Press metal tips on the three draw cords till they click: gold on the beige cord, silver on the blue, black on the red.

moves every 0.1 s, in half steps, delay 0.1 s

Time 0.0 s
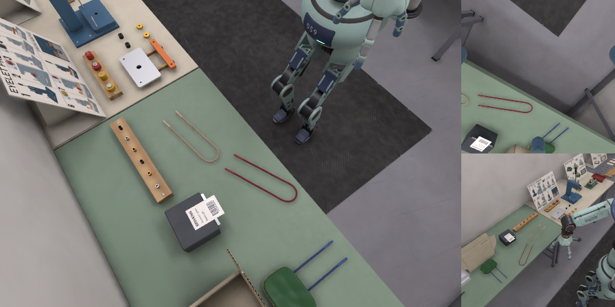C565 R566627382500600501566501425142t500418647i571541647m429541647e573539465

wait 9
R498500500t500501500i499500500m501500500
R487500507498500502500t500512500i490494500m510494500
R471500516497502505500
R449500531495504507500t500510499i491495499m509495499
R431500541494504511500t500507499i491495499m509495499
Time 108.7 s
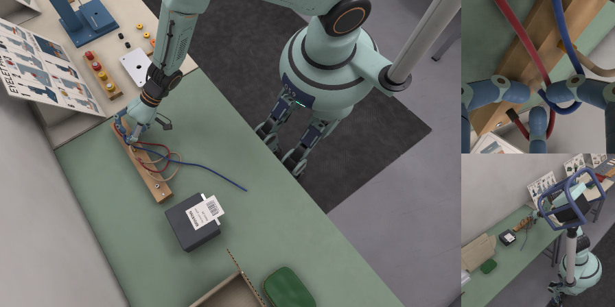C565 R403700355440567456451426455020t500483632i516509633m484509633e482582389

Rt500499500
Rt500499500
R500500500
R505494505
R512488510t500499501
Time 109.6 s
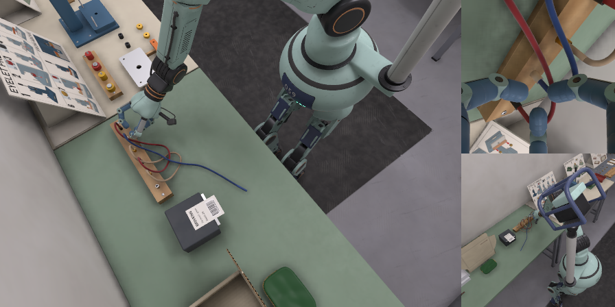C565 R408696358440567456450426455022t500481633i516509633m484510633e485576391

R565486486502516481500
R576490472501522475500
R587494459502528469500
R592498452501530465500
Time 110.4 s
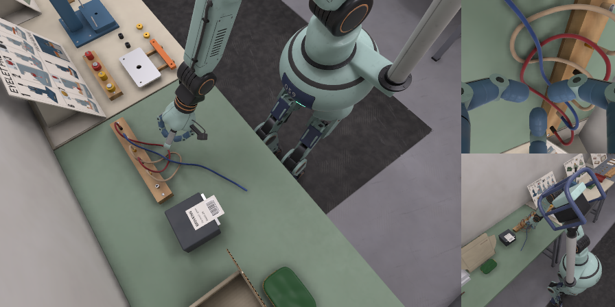C565 R440692347457586474416451476021t500482633i516509633m484510633e505561380

R568502463498524472500
R579504457499526465500
R588506451500530459500
R591512448501534455500
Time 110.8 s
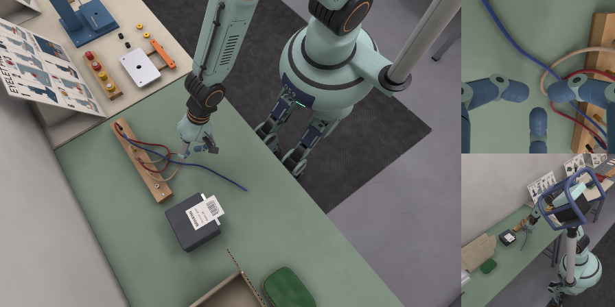C565 R459693338475595482403474497021t500482633i516509633m484510633e510559376

R588520451500536453500
R584528452501536449500
R577532457504534450500
R564528464503528456500
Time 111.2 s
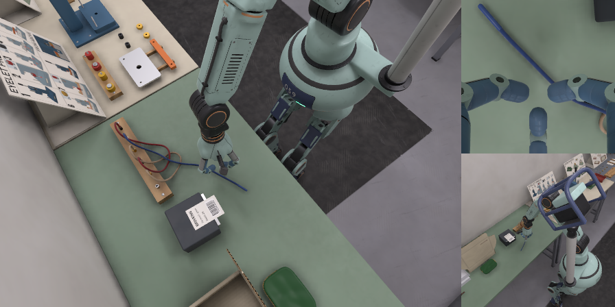C565 R479697327505599486403509524021t500482633i516509633m484510633e511562369

R551524473501522465500
R531520483501516477500
R513516493499508488500
R505510497
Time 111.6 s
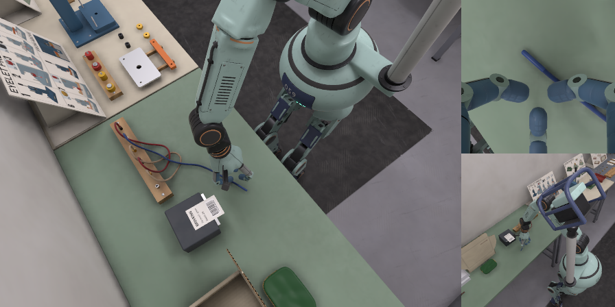C565 R491702321527595486414531541021t500482633i516509633m484510633e507569364

hold
hold
hold
R501506496
R507514486502500500500
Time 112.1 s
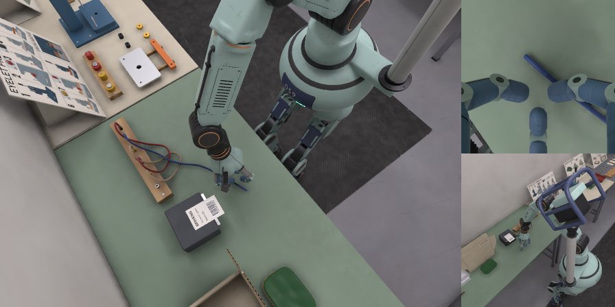C565 R492703321529594485415533542021t500482633i516509633m484510633e506570363

R514520479
R516522478500502500500
R511518483
R505514493
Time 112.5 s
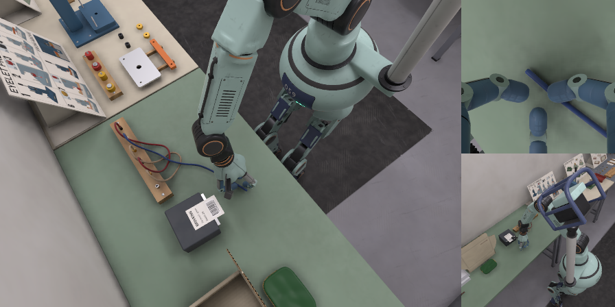C565 R495707317530594485416533542021t500482633i516509633m484510633e506573360

R500510498
R500510500
R500510500
R500510500
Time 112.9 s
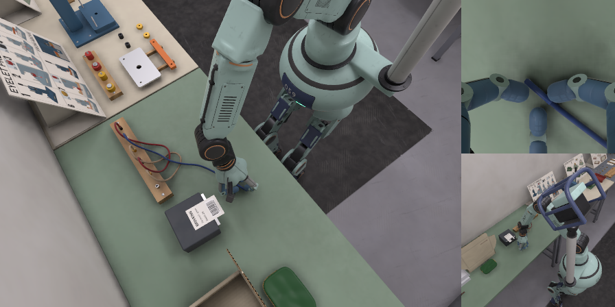C565 R495709316529594485416533543021t500482633i516509633m484510633e506575358

R500508500
R500510500
Ri500501501
hold
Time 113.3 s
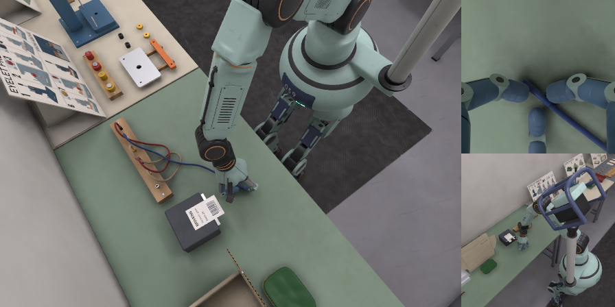C565 R495710316529594485416533543020t500482633i516508631m484508631e505576358

R502508500i500502502m500502503
Rm500503503
Ri500503503
Rm500504504
hold
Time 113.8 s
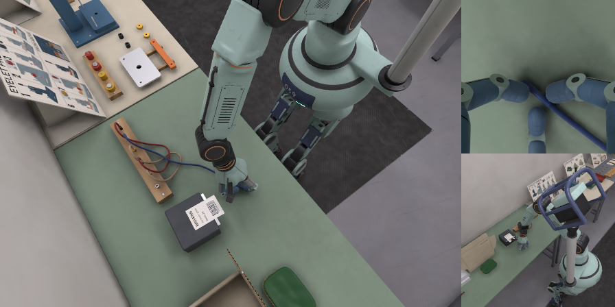C565 R495710316529595485416533543019t500482633i516508631m485507631e505576358

Rt500505500i496499502m504500502
Ri496499501m504499501
Rt500505500i496499501m504499501
Rt500504500i496499501m504499501
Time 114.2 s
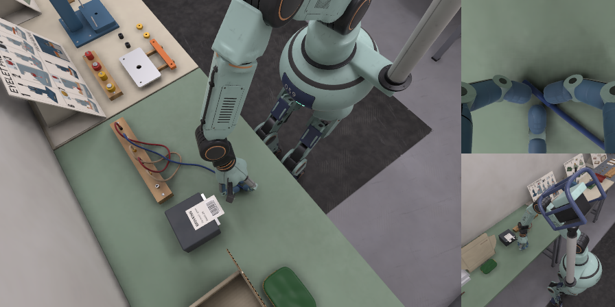C565 R495710316529595485416533543013t500485633i513506632m488506632e506576358

Rt500504501i496498501m504498501
Rt500498501i500501501m504498501
Rm504498500
R500510500502500500500t500502499i496498498m503499498
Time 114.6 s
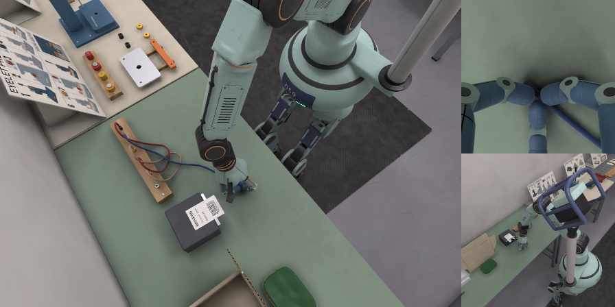C565 R495710316529594485416533542007t500487632i510506633m491505633e505576358

R502510500t500509495i488495492m510495492
Rt500515491i481491485m517492485
Rt500516489i479490482m520490481
Rt500510494
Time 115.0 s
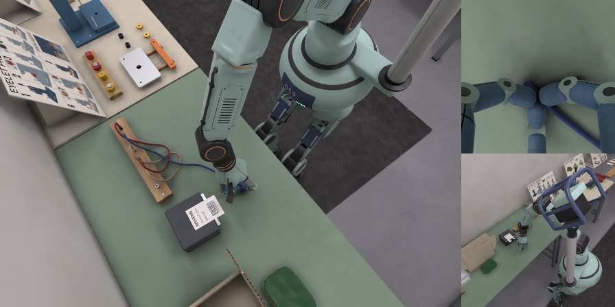C565 R495711316529595485416533543002t500491629i509504632m492502632e505576358

hold
Ri481491483
hold
hold
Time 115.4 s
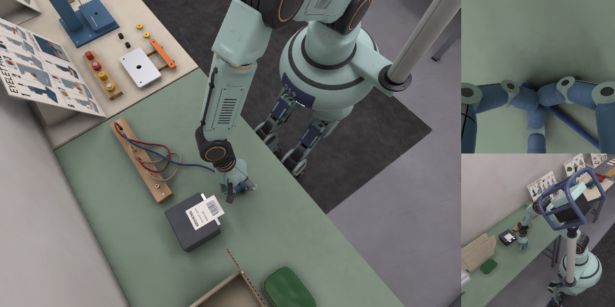C565 R495711316529595485416533543001t500492628i509503631m492502632e505576358

Rm519491483
hold
hold
hold
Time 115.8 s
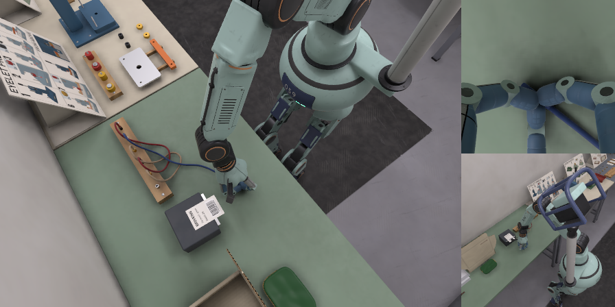C565 R495711316529595486416532543001t500492628i509503631m492502631e505576358

hold
R500496500
R500490500
R498482500
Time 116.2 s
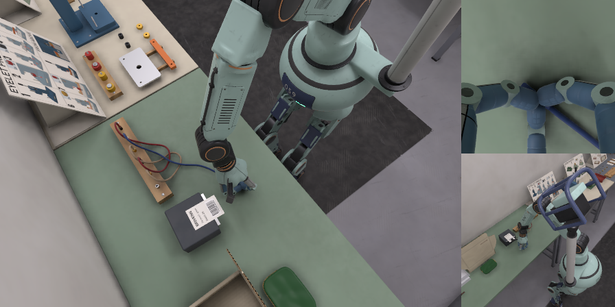C565 R495710316529595486416533543001t500492629i509503632m492503632e506576358

R496478503498498502500m519491482
R489474508496492511500
R479470517494484522500
R467470525493476534500
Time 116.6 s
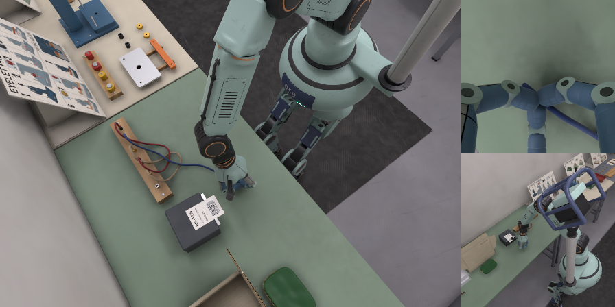C565 R494706317526595485413530540001t500492629i509503632m492503632e507572360

R458470533491468545500
R450470535492462551500
R444472534493458555500
R437476523494456557500
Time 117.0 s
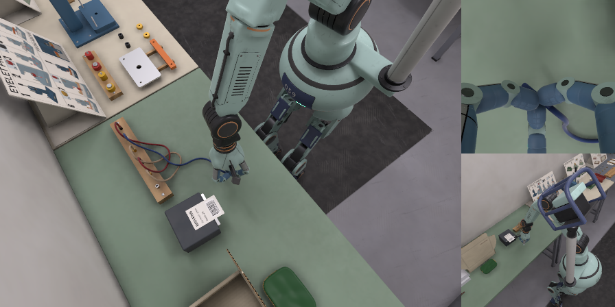C565 R486700322504598482402508521001t500492629i509503632m492503632e513562367

R435480510494456557500
R432486498493456555500
R427490491495456556500
R425490483495458554500
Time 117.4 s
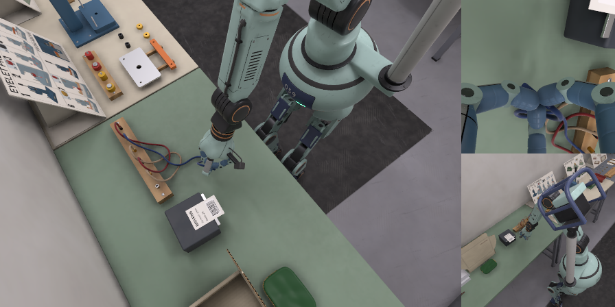C565 R471695325472592472406468489001t500492628i509503632m492503632e514559371

R426492481495460554500
R426492479495464554500
R426494479495466552500
R430498480493472546500
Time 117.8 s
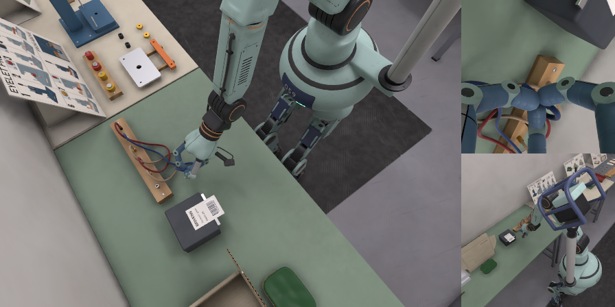C565 R452692320447571454439430463001t500492628i509503632m492503632e507565369

R437502481494478540500
R447508482496486528500
R456512485497492517500
R467514489498496509500
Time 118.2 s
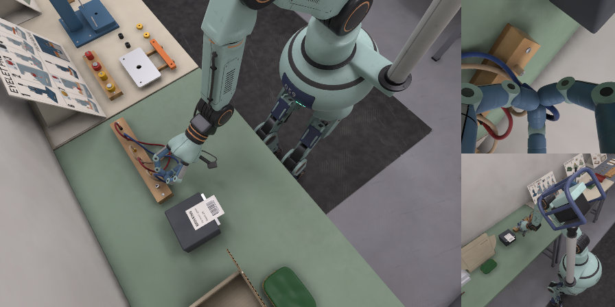C565 R438691316439553442468416457001t500492628i509503632m492503632e498575367

R476514491
R482510494t500511494i480491482m520490482
R489506496
Rm521490481
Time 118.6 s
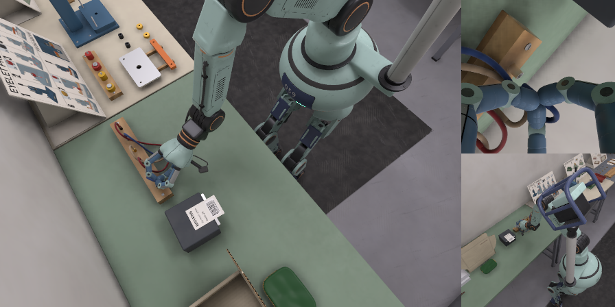C565 R432694313438550440472414458001t500493629i509503632m492503632e494580366

Rt500511493i479490481m521489480
hold
Ri479489480
Rm522488480
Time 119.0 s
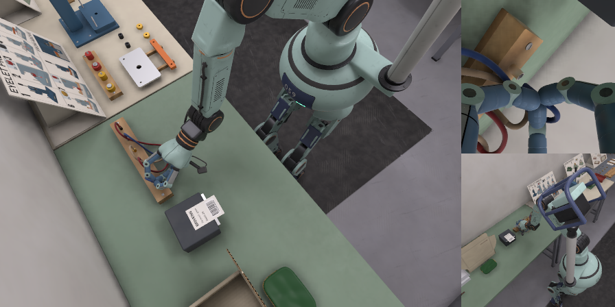C565 R432694313438550440472414458000t500493629i509504633m492504633e494581366

R500502498497502496500
R499504496492504493500t500511492
R499506496492506493500i478489479m522488479
R498506498492506493500t500512492
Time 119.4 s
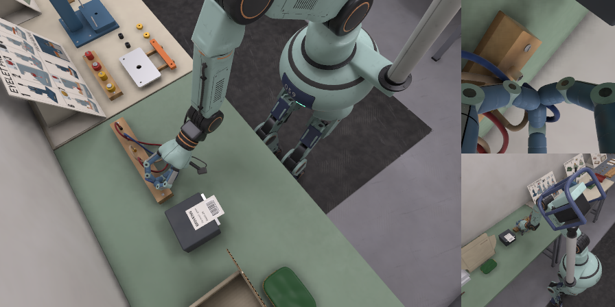C565 R431695313438550440470414459000t500493630i509503633m492503633e494581366

R500504500
R502504502
R504506501
Rt500512491
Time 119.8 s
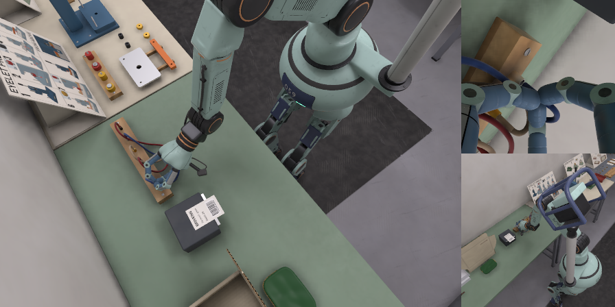C565 R432696313438550440465413464000t500493630i509503634m492503634e493582366

R496504499
R491504498
R498504500
R506502501
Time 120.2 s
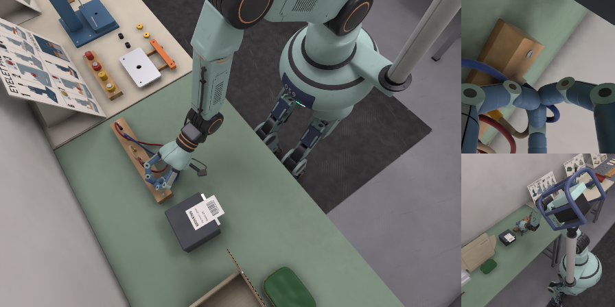C565 R431697313438550440465413464000t500494630i508504634m492503634e493583366

R502502500
R495502497
R496504499
R500504502
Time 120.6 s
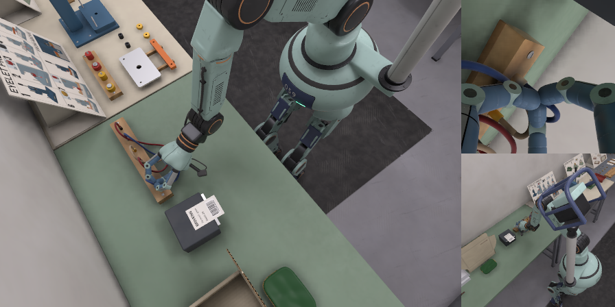C565 R431697313438550440465413464000t500494630i509504634m492503634e493583365

hold
hold
R502502502505500495500t500511493i479489481m521489481
R505502503510500490500t500509494i482491484m519490484
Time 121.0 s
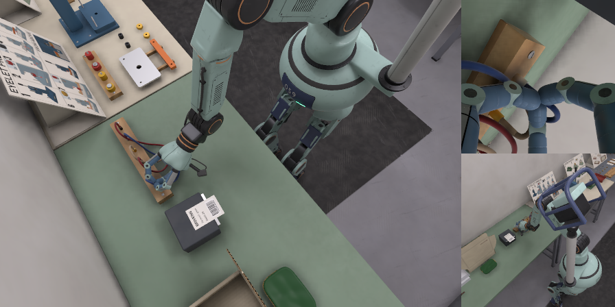C565 R431697313438550440465413464000t500494630i509504634m492504634e493583365

R503502504513500485500t500507495i483492486m517491486
R503500504515500483500t500507496i484492487m516491487
R503502504517500482500t500506496i485492488m515492488
R502502502517500484500i486493489m515492489
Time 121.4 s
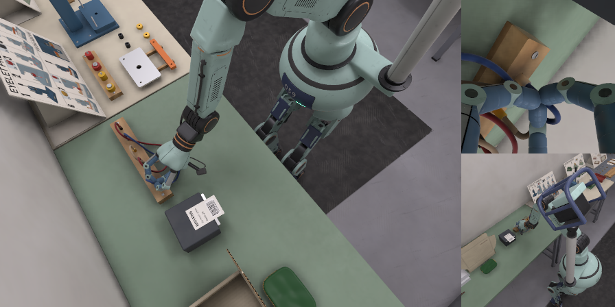C565 R432697313443561445457421456000t500494631i508504634m492504634e495579367

R502504502510500490500t500505496m514492489
hold
Ri487493490
Rm514492490
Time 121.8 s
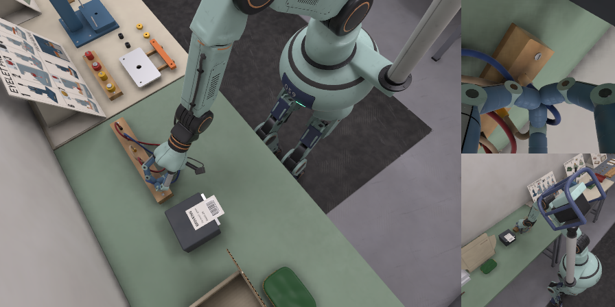C565 R432697313448569449452428451000t500494631i509504634m492504634e496577367

Rt500504497
Rm513492490
R500500500500500500500
hold
Rt500505496
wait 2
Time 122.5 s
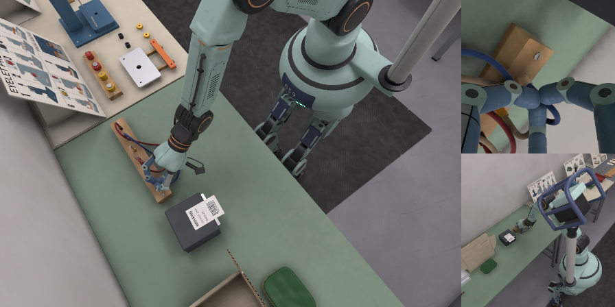C565 R432697313448569449452427451000t500494632i509504634m492504634e497576367

R503504504
R503504505502500498500
Rm513493490
hold
hold
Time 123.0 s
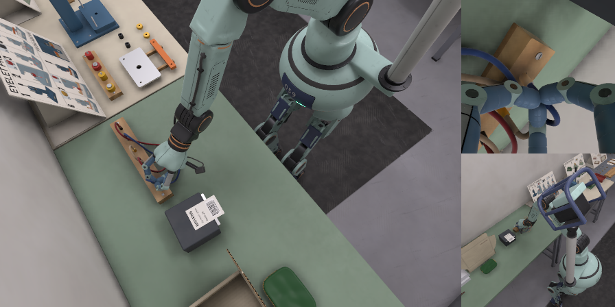C565 R432697314448569450451428451000t500494631i509504635m492504635e497576368

R502504502
hold
Ri486493489m514492489
R502508502498502502500t500510492i481490482m520489482
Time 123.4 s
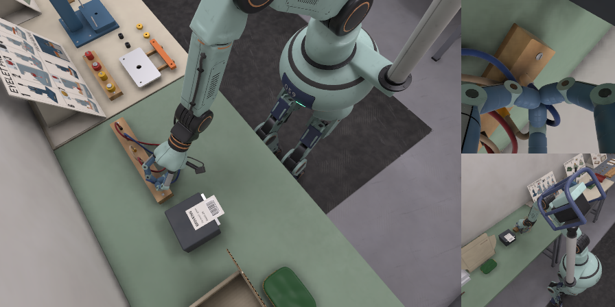C565 R432697314448569450451428451000t500494631i509504635m492504635e497576368

R503512504495502505500t500513489i477488477m524487477
R503516504i477487477
R501516504t500513489
R503518504i476487477
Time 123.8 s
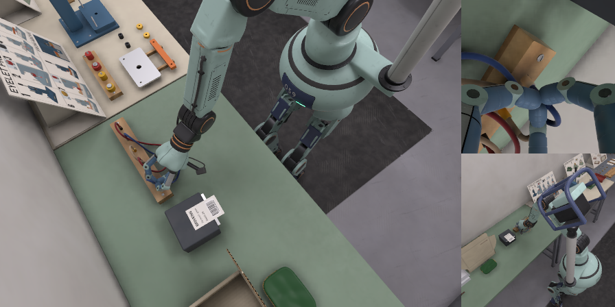C565 R432698314446567448453426453000t500495631i509504634m492504635e496578367

R503518504m524486476
R502518502
R500512502
R500512502
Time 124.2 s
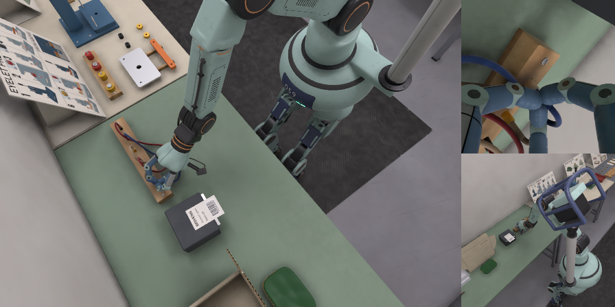C565 R432699314446567448453425453000t500496631i509505635m492505635e495579367

R500514502m525485476
hold
hold
R500504500t500511490i477487478m523486478
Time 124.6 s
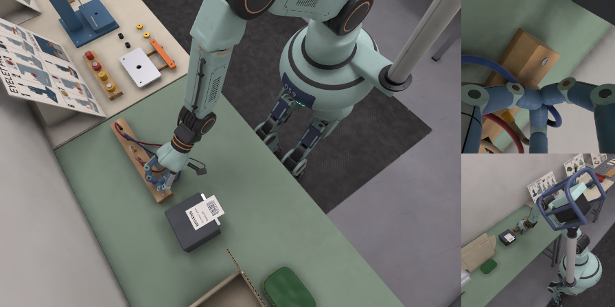C565 R432700314446567448453425453000t500496631i509505635m492505635e495579367

R502504502t500505494i484491486m516490486
Rt500492501i500500495m500500495
R501502504t500486501i507504498m492504498
Rt500485502i508505498m491505498
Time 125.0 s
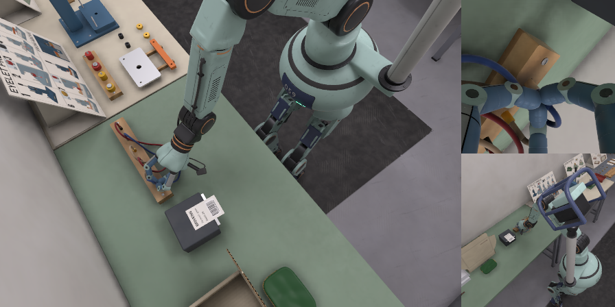C565 R432700314447567449452426452002t500493631i509505633m491505633e495578367

R500498500t500487502i508505500m492505500
Rt500492501i503502500m496502500
Rt500494501m499501500
hold
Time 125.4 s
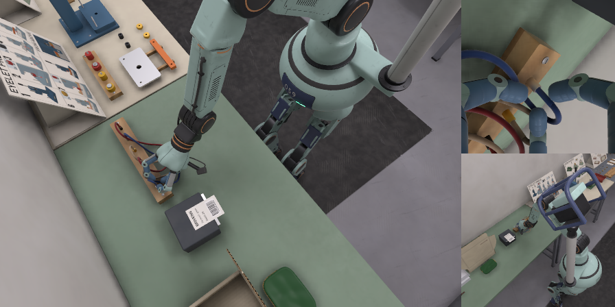C565 R433699314447567449452426453023t500481631i517510632m483509632e496578367

Rt500496502m501500500
Rt500497503
R505496505
R513490512t500498503
R518484519t500499502
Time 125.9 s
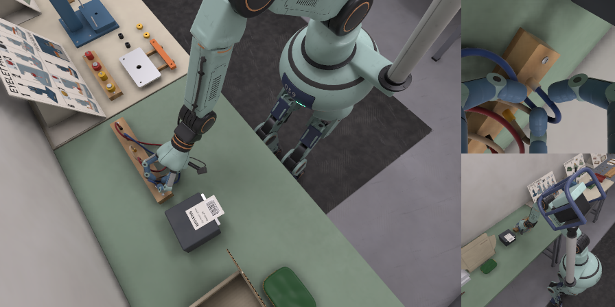C565 R433699315447567449452426453023t500479632i517509632m484509632e496577367

R521476522t500502500
R526468525t500504499
R530460528
R533448532
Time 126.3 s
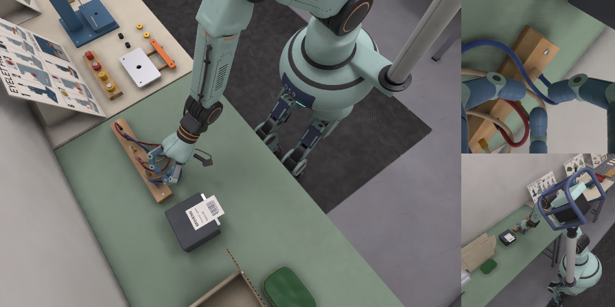C565 R437695319447567449452426453023t500479634i517509632m484509632e499571370

R536436533
R538428537502500498500
R536428535
R531434530500498500500
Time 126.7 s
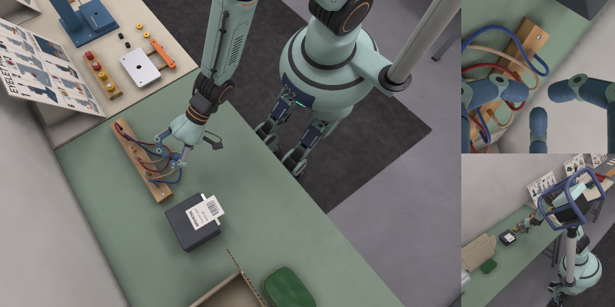C565 R446680327447567449452426452021t500482633i517509632m484509632e509559378

R523448524
R516464517500500500500
R510476510
R505490505
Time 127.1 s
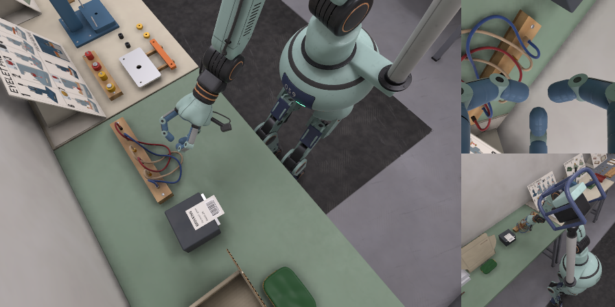C565 R451669332447567448453426452021t500482633i517509632m484509632e519549386

hold
R500500500
hold
hold
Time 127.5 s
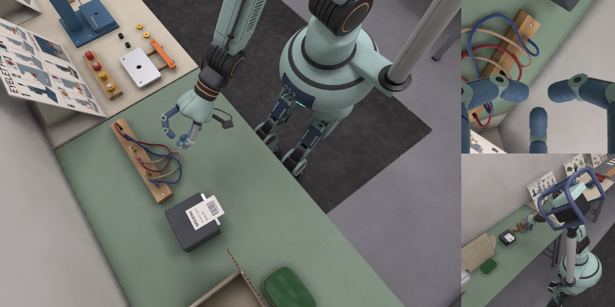C565 R452667333447567448453426452021t500482633i517509632m484509632e521548387

hold
hold
hold
hold
